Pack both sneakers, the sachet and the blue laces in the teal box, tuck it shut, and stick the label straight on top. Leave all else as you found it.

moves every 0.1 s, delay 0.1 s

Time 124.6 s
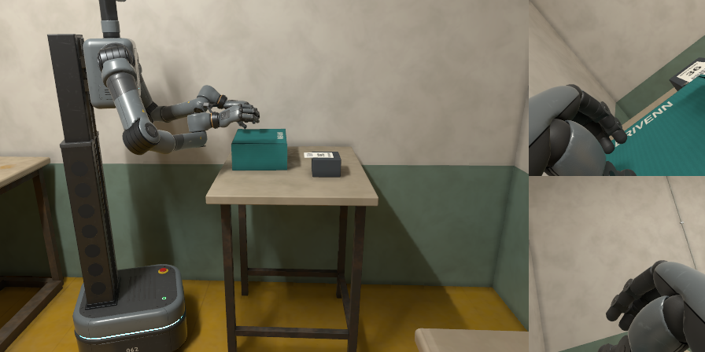C517 R486566665582533547557442442025t517526624i525568625m506568625r486568621e401567575 L479581712547588498412547503028t517476623i526431624m506431624r485430621e358577752

Re503518499 Le508517505
Re503519500 Le509517504
Re503519500 Le509517504
Re504519500 Le510517503
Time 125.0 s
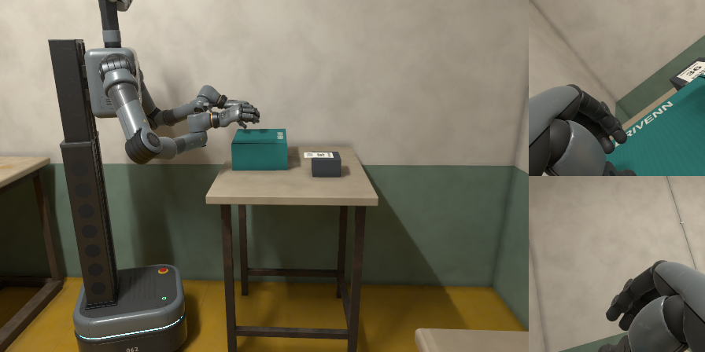C517 R487566665582532547557442442025t517526624i525568625m506568625r486568621e402573574 L479581712547588498412547503028t517476623i526431624m506431624r485430621e361582753

Re504519501 Le510517503
Re504519501 Le510516503
Re505519502 Le510516503
Re505519502 Le511516502
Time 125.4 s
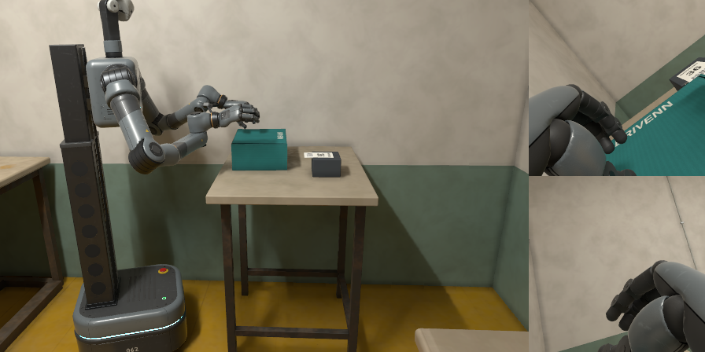C517 R486566665582532547557442442025t517526624i525568625m506568625r486568621e404583575 L479581712547588498412547503028t517476623i526431624m506431624r485430621e366591755

Re506519502 Le511516502
Re506519502 Le512516502
Re507519503 Le512516502
R500500500e507519503 Le512515502
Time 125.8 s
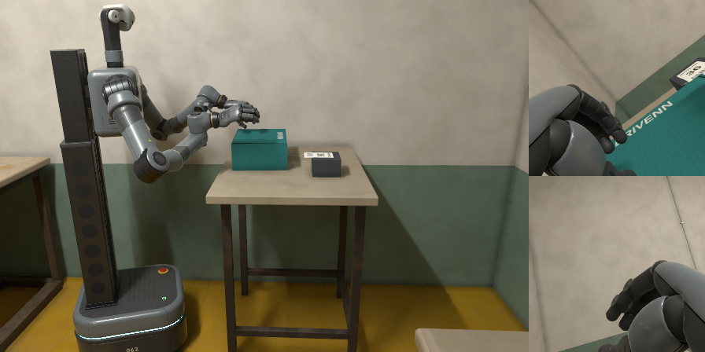C517 R487566665582532547557442442025t517526624i525568625m506568625r486568621e406590575 L479581712547588498412547503028t517476623i526431624m506431624r485430621e370596755

Re506516503 Le511513501
Re505513502 L500500500e509510501
R500500500e504510502 Le507508501
Re503508502 Le505506501
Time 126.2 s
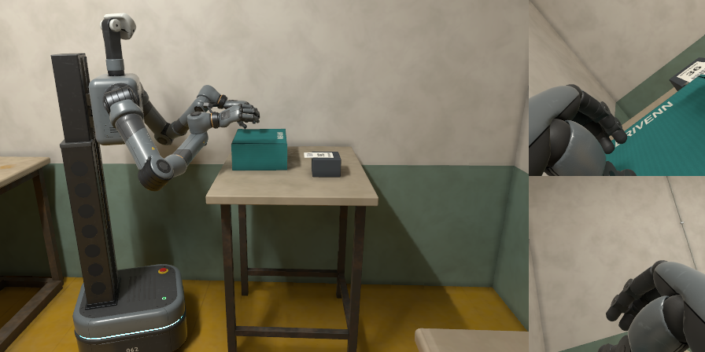C517 R487566665582532547557442442026t517526624i525568625m506568625r486568621e409596577 L479581712547588498412547503028t517476623i526431624m506431624r485430621e374602756

L500501500
R500501500e501503500 Le502503500
hold
hold
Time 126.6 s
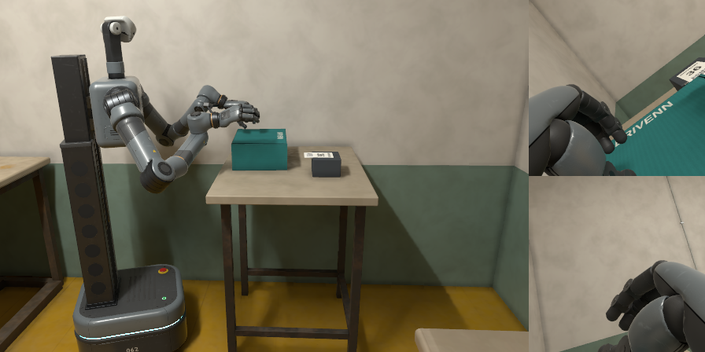C517 R487566665582532547557442442026t517526624i525568625m506568625r486568621e410599577 L479581712547588498412547503028t517476623i526431624m506431624r485430621e376604756

hold
hold
R506499500498500503500 L499498502500496501500
R513498500495500506500 L499496504501492502500
R519497499491499510500 L501492507501489506500
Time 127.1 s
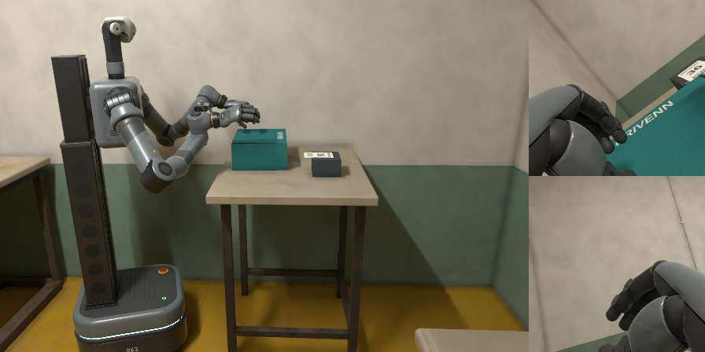C517 R487566665582534547557442442026t517526624i525568625m506568625r486568621e411599578 L479581712547588499412547501028t517476623i526431624m506431624r485430621e377604756

R520496498489498512500 L501489511500488509500
R518496499488498513500e521485504 L502486516498494512500
R515496499487498513500e522483504 L502486521497503513500
R514496498486496513500 L503487526497510506500
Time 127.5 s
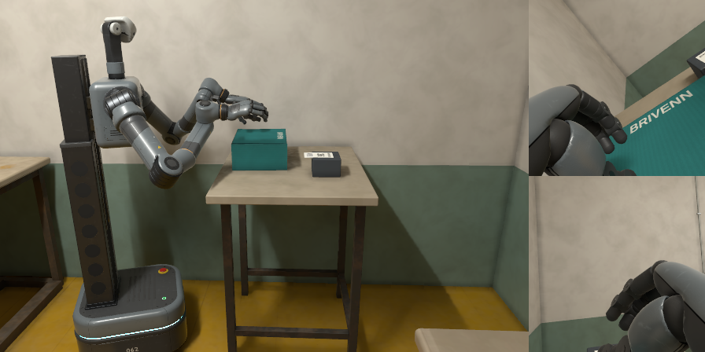C517 R496565664572556541570446453026t517526624i525568625m506568625r486568621e420593580 L479576718533594503406533489028t517476623i526431624m506431624r485430621e387598754

R514497498485495512500 L504491530499512497500
R514497497486494511500 L504498530500509489500
R513497496486492511500 L505502526501504485500
R513498494487490509500 L504504520502501486500
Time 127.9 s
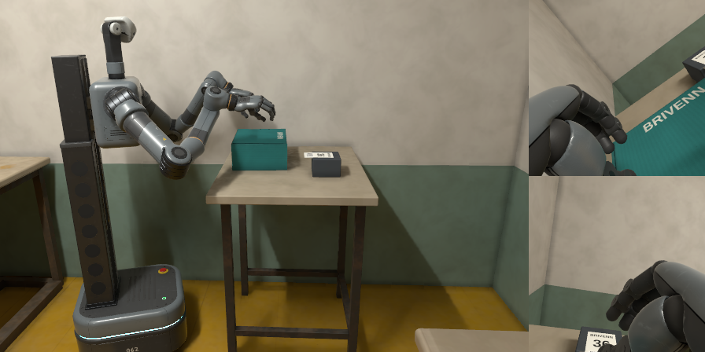C517 R502565662556576533582452470026t517526624i525568625m506568625r486568621e427585580 L481573730539592497408539502028t517476623i526431624m506431624r485430621e379601759

R514499492488488508500 L503503513502500490500
R514500491489486506500 L501502506501499495500
R514500490491485505500
R513503489492483503500e496485482
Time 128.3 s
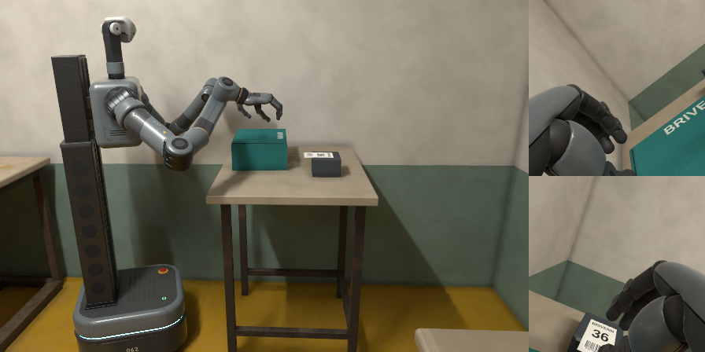C517 R506564659543586528590458491026t517526624i525568625m506568625r486568621e429579576 L483574735550587499413550503028t517476623i526431624m506431624r485430621e374603759

R512504488494482501500e493486480 L500500500
R512506487496482500500
R512508486497481499500
R512511486498481497500
